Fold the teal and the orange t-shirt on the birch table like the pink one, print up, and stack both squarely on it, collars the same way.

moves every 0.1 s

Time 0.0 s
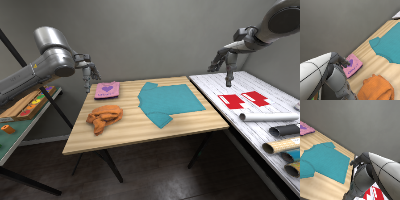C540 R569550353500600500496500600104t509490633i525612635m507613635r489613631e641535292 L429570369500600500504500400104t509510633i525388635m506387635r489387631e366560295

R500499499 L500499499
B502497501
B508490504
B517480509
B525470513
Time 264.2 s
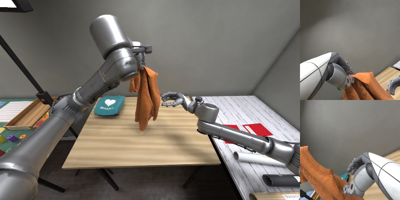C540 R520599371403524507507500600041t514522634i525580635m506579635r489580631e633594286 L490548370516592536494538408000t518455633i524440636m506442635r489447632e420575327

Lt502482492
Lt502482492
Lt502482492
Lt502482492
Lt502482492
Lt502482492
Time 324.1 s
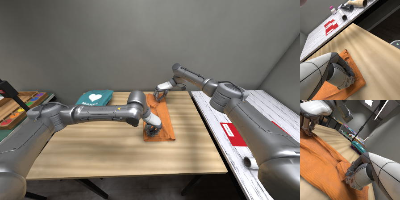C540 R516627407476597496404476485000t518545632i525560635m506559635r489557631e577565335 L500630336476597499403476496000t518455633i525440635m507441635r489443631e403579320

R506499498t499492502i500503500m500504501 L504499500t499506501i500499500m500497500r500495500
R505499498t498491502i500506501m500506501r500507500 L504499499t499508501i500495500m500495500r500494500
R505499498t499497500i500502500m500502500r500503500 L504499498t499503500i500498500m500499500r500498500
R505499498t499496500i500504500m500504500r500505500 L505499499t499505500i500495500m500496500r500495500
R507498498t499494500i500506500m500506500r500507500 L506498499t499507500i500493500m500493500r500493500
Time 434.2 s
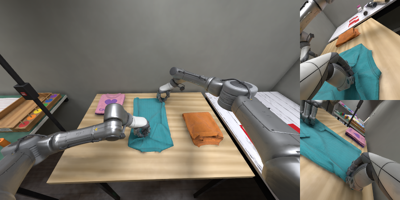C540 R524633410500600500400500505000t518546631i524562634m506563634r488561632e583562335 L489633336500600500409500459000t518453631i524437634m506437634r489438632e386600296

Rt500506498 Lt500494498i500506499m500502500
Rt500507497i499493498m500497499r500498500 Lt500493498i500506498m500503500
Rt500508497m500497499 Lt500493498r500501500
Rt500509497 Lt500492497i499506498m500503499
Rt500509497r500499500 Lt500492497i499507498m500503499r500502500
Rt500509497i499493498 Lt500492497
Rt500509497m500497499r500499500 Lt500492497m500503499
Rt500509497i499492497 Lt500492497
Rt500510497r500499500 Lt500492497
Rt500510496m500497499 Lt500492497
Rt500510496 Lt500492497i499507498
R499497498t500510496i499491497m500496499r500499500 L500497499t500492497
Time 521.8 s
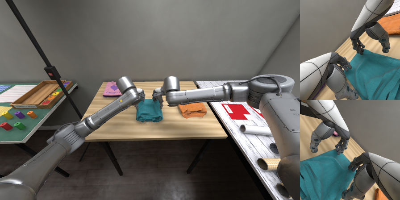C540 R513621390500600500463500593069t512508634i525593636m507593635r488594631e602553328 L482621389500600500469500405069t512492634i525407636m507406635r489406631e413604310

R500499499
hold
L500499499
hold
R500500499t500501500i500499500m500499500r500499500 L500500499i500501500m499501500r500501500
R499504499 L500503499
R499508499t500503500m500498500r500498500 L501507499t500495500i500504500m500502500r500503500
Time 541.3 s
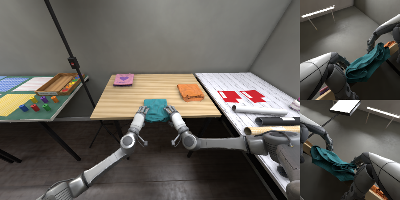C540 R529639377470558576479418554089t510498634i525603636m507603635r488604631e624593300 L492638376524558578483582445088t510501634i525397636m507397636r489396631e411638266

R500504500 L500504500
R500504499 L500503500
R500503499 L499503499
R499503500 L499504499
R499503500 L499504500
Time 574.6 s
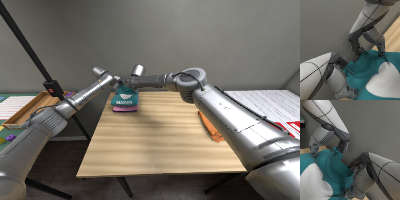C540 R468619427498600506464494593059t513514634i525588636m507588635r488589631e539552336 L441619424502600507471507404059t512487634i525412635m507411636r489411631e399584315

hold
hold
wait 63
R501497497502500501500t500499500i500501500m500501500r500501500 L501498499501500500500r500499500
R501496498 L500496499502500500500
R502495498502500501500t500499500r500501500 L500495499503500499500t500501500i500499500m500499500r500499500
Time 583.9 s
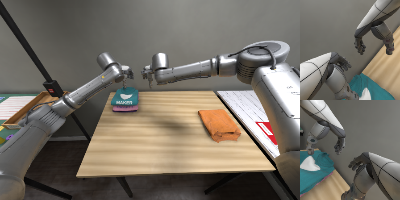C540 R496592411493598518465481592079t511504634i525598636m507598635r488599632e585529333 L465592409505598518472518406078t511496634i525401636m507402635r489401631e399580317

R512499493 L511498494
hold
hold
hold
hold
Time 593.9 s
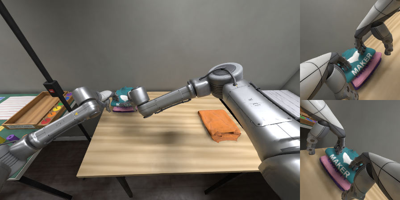C540 R471619383493598518464480591074t511507634i525597636m507597635r489596631e569548338 L440619382506598519472520406075t511494634i525404636m506403635r489404631e373599283

R501499499510500504500t500506500i500496500m500497500r500497500 L501499499509500497500t500497500i500503500m500503500r500502500
R501500499511500504500t500499500i500501500m500499500r500499500 L500501500510500497500t500496500i499502500m500501500r500505500
R501502500511500504500t500501500i500497500m500496500r500497500e502517499 L501501500512500496500t500490500i499505500m500503500
R499503500511500505500i500496500 L501502500513500496500t500499500i500502500m500503500r500502500
R499503500512500505500t500503500i500496500m500495500r500496500 L500503500512500496500t500499500i500504500m500505500r500504500
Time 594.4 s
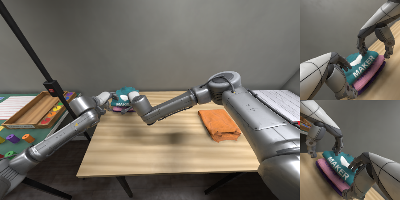C540 R470618384486592537467461586066t512511634i525594636m507592635r489592631e571556337 L440618383512592538474539412065t512488634i524408636m506406636r489408631e375608274

R500503500512500505500i500496500m500496500r500496500 L501503500512500496500t500498500i500504500m500505500
R500503500512500504500t501504500i500496500m500496500r500496500 L501502500512500497500i500505500m500505500r500504500
R500503499511499504500i500496500m500497500r500497500 L501502500512500497500t501496500i500504500m500504500r500503500
R500502499510499504500t499500500i500500499m500499500r500498500e499516497 L501502500511500497500i500501500m500501500r500503500
R501501500510500504500t500507500i500497500m500498500r500498500 L501502499510500497500t500491499i500505499m500503499
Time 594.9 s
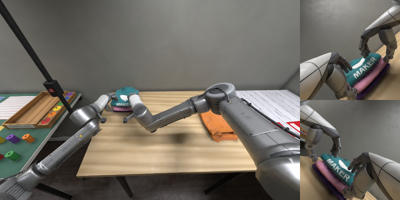C540 R469620385478579557471439574056t513515634i525587635m507586635r489587631e572567336 L440620384517579558477561424055t513485634i525414636m506413636r489414631e381621264

R501502500509500504500t500501500i500498500 L501502499509500497500t500499500i500502500m500502500
R501502500508500503500t500502500r500498500 L501501500508500497500t500499500r500502500
R501501500507500503500t500508499i500495499m500496499e496507499 L501501500507500498500t500494499i500504500m500503500
R500500500506500503500t501516498i499491499m500494499r500498500 L501501500507499498500t501487498i500508499m500504499r500502500
R500500499506500502500t501517497i499491499m500494499 L501501500506499498500t501486498i500509499m500505499
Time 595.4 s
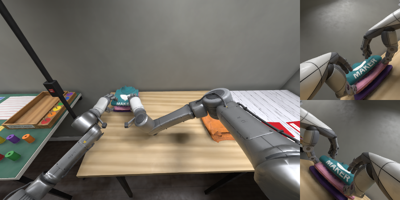C540 R469620386473569568475427564040t514525633i525581635m507581635r489584631e571572335 L440620385521569569480572434040t514475633i525420635m506418635r489416631e390629257

R501501499506500502500t499494501i500502501m500501501 L501500500506500498500t499506501i500497500m500499500
Ri501505501 L501500499504500499500t498512502i500494501m500498501
R501500499501500501500 L501500499502500500500t498511502
Rt499492501 Lt498511501
Rt500498500 Lt498512501
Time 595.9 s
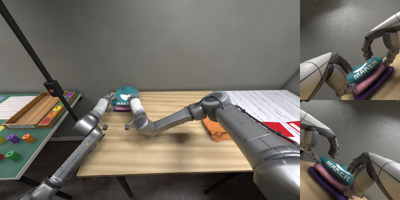C540 R469621386472564571477423560047t513519634i525582636m507582636r489583631e571575334 L440620385522564574481577439041t515474634i525418636m506417636r489417631e394633255

Lt498513501
Lt498513501
Lt498513501
R501498500 Lt498514500
Lt498514500
Lt498514500
hold
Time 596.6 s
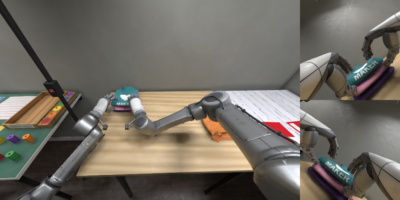C540 R469620386472564571477423560048t513519634i525582636m507582636r489583631e571575334 L440620385522564574481577439046t514479634i525417636m506417636r489417631e394633256

Lt498514501
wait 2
R500497500 L500500499t498514500
R500496500 L500498499
R501496499 L500496500
R501496499t500501500 L501494500t500500499m500501500
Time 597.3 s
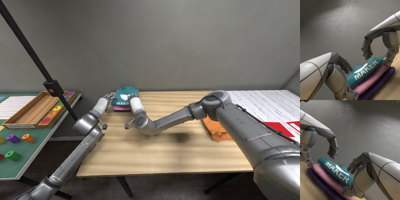C540 R469619386472564571477424560048t513519634i525582636m507582636r489583631e571574334 L440619385522564573481577439060t511493634i525417636m506417636r489417631e393632256

R501497500499500499500 L501496500499500500500t501491500
R500499501498500499500i500499500m500499500r500499500 L501498502497500501500t501493501i500501500r500501500
R500499503497500499500 L502499505497500501500t500494500i500504499m500502499
R500500504497500499500t500501500 L502500506497500501500t500498500i500501500m500501500r500501500
R500500505497500499500 L501500507497500501500t501496500
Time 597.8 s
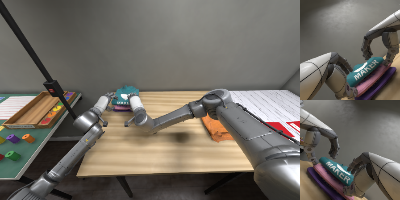C540 R469619388473568568475427564046t513520634i525581636m507581636r489582631e571573335 L440619387521568570480573435049t513485634i525419635m506419635r489418631e391629259

R500500505497500499500r500499500 L501500507496500501500t501495500i500499500r500501500
R500500505497500499500t500501500i500499500m500499500 L502500506496500501500i500503500m500501500
R500500503497500499500t500502500i500498500m500498500r500498500 L502500504497500501500t501491499i500507499m500504499r500503500e494491510
R501500502i500499500m500499500r500497500 L501501502t501486498i500510499m500506499r500503500
R501500501t500507499i500496499m500498499r500495500 L500500502t501488498m500505499r500505500
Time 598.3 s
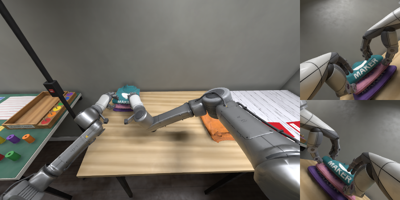C540 R468620390475572565474430567043t514521634i525580635m507580635r489580631e571571335 L441620390520572567480570431030t515471633i525428634m506424635r489421631e388626264

R502501501t500503500i500497500m500497500r500498500 L500501501t500488498i499507499m500506499
R502501501t501504500i500496500m500495500r500496500 L500501500t500494499m500505500r500505500
R502501500t501503500i500496500r500496500 L500502500t499507502i500497501m500499501r500501500
R502501499t501504500i500495500m500495500r500495500 L500501500t499506502i501497501m500500501r500504500
R502501500t501504500i500496500m500495500r500496500 Li501497501m500499500r500505500
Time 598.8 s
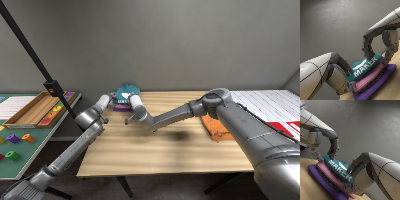C540 R469621391475572565474430567031t515527634i525574635m507574635r489574631e571572335 L440621391520572567480570431024t516468633i524429635m506427635r489426631e388626264

Rt501504500i500496500m500495500r500495500 L500500499t500497500i500502500m500502500r500506500
Rt501504500i500495500m500495500r500496500 L500500499501500500500t500491498i499506499m500503499r500505500
R501499499501500501500t501504500m500495500r500495500 L500499499t500492498m500504499
R502499499t501504500i500495500m500495500r500496500 L500498499501500500500t500490497i500507498m500504499r500502500
R502499499501500500500t501505500i500495500m500495500r500495500 L500498499501500500500t499496499i500503499m500503500r500502500
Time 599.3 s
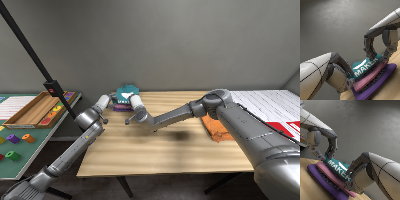C540 R469621391474571565474430566017t515532634i525566635m507565635r489566631e571573335 L440621391520571568480571432007t517458631i524436633m506432634r489433631e388626264

R502499498502500500500t501505500i500495500m500496500r499496500 L500499499501500500500t499507503i501497502m500500501r500503500
Rt501505500i500495500m500496500r499495500e498498501 L500499499501500500500t499506503i501498502m500502501r500505500
R502498498501500501500t501505500i500495500m500495500r500495500 L500498498502500500500i501501502m500503501r500505500
Rt501504500i500495500m500494500r500495500 Lt500498501i500504500m500504500r500505500
Rt501504500i500495500m500494500r500495500 L501498498t500497501i500505500m500505500r500505500
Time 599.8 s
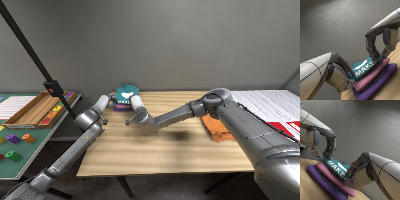C540 R470621390474570567475428565002t517540634i525558636m507557636r488558632e571572335 L439620390520569569480572434010t516462634i525437636m506436635r489440632e389627262

Rt501504500i500495500m500494500r500495500 Lt501496500i500506499m500505500r500505500
Rt501504500i500494499m500494499r500494500 Lt501495500i500505500m500504500r500506500
Rt501504500 Lt501495500i500505500m500505500r500506500
Rt501505500 Lt501496500i500505500m500505500
Rt501506500 Lt501496500i500505499m500505500
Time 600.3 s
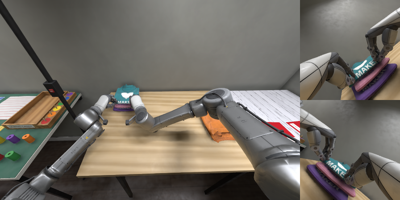C540 R470621391474570567475428565000t517543635i526553635m507552636r488551632e571572335 L439620390520569569480572434000t517456635i526444636m506443636r489449632e389627262

Rt501507499 Lt501495500i499505499m500505500
Rt501506498i499497499m500497499 Lt501494500m500505500
Rt501512496i498494498m499496498 Lt501495498i499503499m500502499
Rt502517493i497490496m499494497 Lt501487495i498508497m500504497
Rt502520492i496489495m499493496 Lt502481493i497512496m500506497
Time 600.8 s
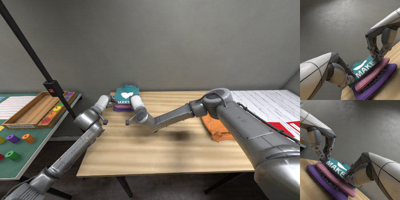C540 R470621391474570567475428565000t518546635i526554636m506552636r488551632e571572335 L439620390520569569480572434000t518454635i526445636m506447635r489449632e389627262

Rt502519493 Lt502480492i497512495
Rt502518493 Lt502481493
Rt502518493m500494497 Lt502481493
Rt502518493 Lt502480493
Rt502518493 Lt502480492
Rt502518493 Lt502479492
Rt502518493 Lt502479492i496510496m499505497
Rt502518493 Lt502480492
Rt502518493 Lt502480493
Rt502518493 Lt502480493
Rt502518493 Lt502480492
Rt502518493 Lt502480492
Rt502518493 Lt502480492
Rt502518493 Lt502480492
Rt502518493 Lt502480492
Rt502518493 Lt502480492
Rt502518493 Lt502480492
Rt502518493 Lt502480492
Rt502518493 Lt502480492
Rt502518493 Lt502480492
Rt502518493 Lt502480492
Rt502518493 Lt502480492
Rt502518493 Lt502480492
Rt502518493 Lt502480492
Rt502518493 Lt502480492
Rt502518493 Lt502480492
Rt502518493 Lt502480492
Rt502518493 Lt502480492
Rt502518493 Lt502480492
Rt502518493 Lt502480492
Rt502518493 Lt502480492
Rt502518493 Lt502480492
Rt502518493 Lt502480492
Rt502518493 Lt502480492
Rt502518493 Lt502480492
Rt502518493 Lt502480492
Rt502518493 Lt502480492
Rt502518493 Lt502480492
Rt502518493 Lt502480492
Rt502518493 Lt502480492
Rt502518493 Lt502480492
Rt502518493 Lt502480492
Rt502518493 Lt502480492
Rt502518493 Lt502480492
Rt502518493 Lt502480492
Rt502518493 Lt502480492
Rt502518493 Lt502480492
Rt502518493 Lt502480492
Rt502518493 Lt502480492
Rt502518493 Lt502480492
Rt502518493 Lt502480492
Rt502518493 Lt502480492
Rt502518493 Lt502480492
Rt502518493 Lt502480492
Rt502518493 Lt502480492
Rt502518493 Lt502480492
Rt502518493 Lt502480492
Rt502518493 Lt502480492
Rt502518493 Lt502480492
Rt502518493 Lt502480492
Rt502518493 Lt502480492
Rt502518493 Lt502480492
Rt502518493 Lt502480492
Rt502518493 Lt502480492
Rt502518493 Lt502480492
Rt502518493 Lt502480492
Rt502518493 Lt502480492
Rt502518493 Lt502480492
Rt502518493 Lt502480492
Rt502518493 Lt502480492
Rt502518493 Lt502480492
Rt502518493 Lt502480492
Rt502518493 Lt502480492
Rt502518493 Lt502480492
Rt502518493 Lt502480492
Rt502518493 Lt502480492
Rt502518493 Lt502480492
Rt502518493 Lt502480492
Rt502518493 Lt502480492
Rt502518493 Lt502480492
Rt502518493 Lt502480492
Rt502518493 Lt502480492
Rt502518493 Lt502480492
Rt502515494i498489496m499495497 Lt502480492
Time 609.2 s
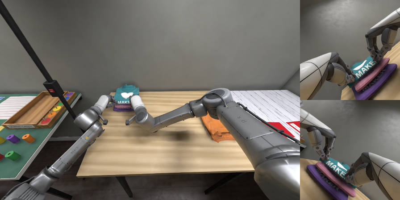C540 R470621391474570567475428565000t518546635i524555636m507552636r488551632e571572335 L439620390520569569480572434000t518453635i526446636m506448635r489449632e389627262

R501498497t502516494i498488496 L501498498499500500500t502480492
R501497496499500499500t502517493m499494497 L501497496498500500500t502480493
R501497495498500499500t501512495i498492497m499497498r500502500 L501496495498500501500t501485494i498508497m500502498r500498500
R501496495497500499500t501507498i498496499m500500499 L501496495498500501500t501492497i498504498m500500499
R501496496497500499500t500499500i499503500m500506500r500506500 L501496496498500501500t500501499i500497500m500495500r500494500
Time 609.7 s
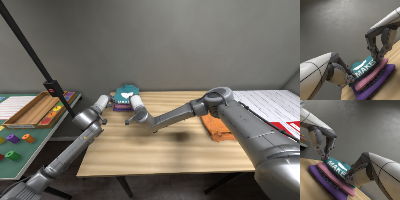C540 R470620389475572564474431567000t518545635i525555636m507553635r488553631e572571335 L439619389520572567479569431000t518455635i525446635m506447635r489447632e387626263

R500495497498500499500i500503501m500503500r500503500 L501496497497500501500t500499499i499499500m500498500r500498500
R501495498497500499500t499496499i500503499m500505500r500505500 L502495498496500501500t500501499i500496500m500496501r500496500
R501494499496500499500t500499499i500500499m500501500r500501500 L502493499496500501500t500499500i500498500m500499501r500499500
R502493500495500498500t499497500i500503499m500504500r500504500 L502491500495500502500t500502500i501493501m500496501r500496500
R503491501494500497500i500502500r500502500 L502490501494500502500t500499499i500496500m500499500r500499500
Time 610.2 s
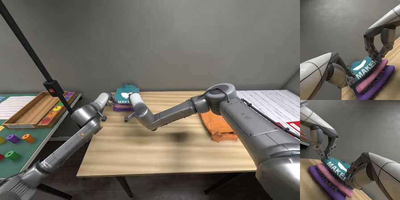C540 R470617388477578559471437572000t517542634i525558635m506559635r488559631e573567336 L440617388518578561478563426000t517458635i525445636m506442636r489442631e382620266

R503488502493500497500t499495500i500505500m500505500r500505500 L503489501493500502500t500502499i500493500m500496500r500496500
R504487503492500498500t500498500i500502500m500502500r500502500 L503488501492500503500t500499500i501497500m500501500r500501500
R504486504492500498500t499496500i500504500m500504500r500504500e501477503 L503487502492500503500t500502500i501495499m500497500r500497500
R504487504492500497500t500498500i500502500m500502500r500502500 L504488502492501503500t500501500i500498500m500499500r500499500
R503489505492500496500t499495500i500505500m500505500r500505500 L503489503491500503500t499504500i500495500m500495500r500495500
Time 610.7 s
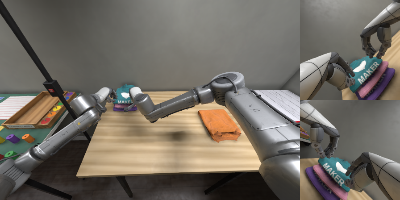C540 R471612390481586548469449580010t516538634i525563635m507563635r488564631e574556337 L441612389515586550475552418003t517459634i525440635m506440635r489439631e376609276

R502491506491500496500t500499500i500502500m500501500r500502500 L502491504490500503500t500501500i500499500m500499500r500499500
R501493509490500496500t499496500i500504500m500504500r500504500 L501493508490500503500t499503500i500496500m500497500r500496500
R501494512490501496500t500499500i500502500m500502500r500501500 L501495511490500503500t500501500i500499500m500499500r500499500
R500495516490501496500t499495500i500505500m500505500r500504500 L501495515489500503500t499504500i500496500m500496500r500496500
R500495518490500496500t500499500i500501500m500501500r500501500e487479501 L501495518489500504500t500501500i500499500m500499500r500499500
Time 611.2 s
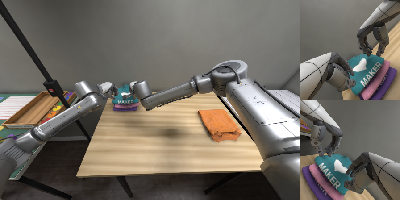C540 R472609396488594531466467588019t516533634i525568635m507568635r488568631e571545338 L441610394510594532473533410011t516463635i525436635m506436635r489435631e376596289

R500496518489500496500t499496500i500504500m500504500r500504500 L501495519489500504500t499503500i500496500m500497500r500497500e509473529
R500496517490500496500t500498500i500501500m500501500r500502500 L501496518489500504500t500501500i500499500m500499500r500499500
R500498515491500497500t499495500i500505500m500504500r500505500 L501497516491500503500t499504500i500496500m500496500r500496500
R500500514492500497500t500499500i500501500m500501500r500501500 L502500514492500502500t500501500i500499500m500499500r500499500
R500502514493500497500t499496500i500504500m500504500r500504500 L501503514493500503500t499503500i500497500m500497500r500497500
